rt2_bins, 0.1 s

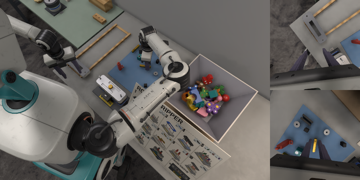R 549 -200 24, 0 0 -100, -99 -16 0, 29. L 319 140 119, 0 0 -100, 67 -74 0, 70. Base. Camera 17 -390 900, 37 21 -90, 36 -93 -7

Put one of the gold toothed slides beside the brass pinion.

0 128 128 128 128 128 128 255 128 128 128 128 128 128 116 128 128 128
